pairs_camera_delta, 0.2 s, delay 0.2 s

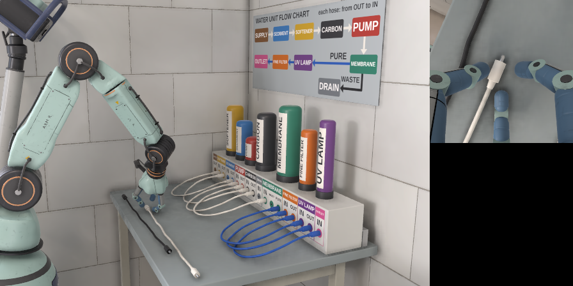R -222 205 1489, -22 74 64, 94 -1 34, 34, tips 0 -24 147, 22 13 146, -23 13 146. Base. Camera 523, 0 -98 -20

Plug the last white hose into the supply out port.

position x=+0 y=+20 z=+4 rotation rx=+0.0 ry=+0.1 rz=+0.0 grip=-13 thumb thumb_x=+0 thumb_y=+8 thumb_z=+0 index index_x=-6 index_y=-3 index_z=+0 middle middle_x=+5 middle_y=-3 middle_z=+0 | base forward=+0 left=+0 turn_left=+0.0
